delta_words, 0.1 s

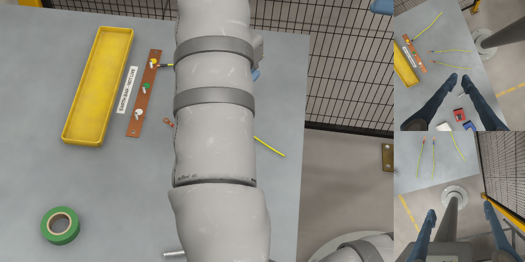R 268 513 613, 0 100 0, 25 0 97, 124. L 32 594 446, 10 99 9, 73 -1 -69, 12. Camera 807, -2 83 55, 100 2 0

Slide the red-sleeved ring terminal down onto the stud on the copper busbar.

R right 0 tipaway 0 L left 32 down 44 away 34 tipaway 3 ccw 27 tipright 1
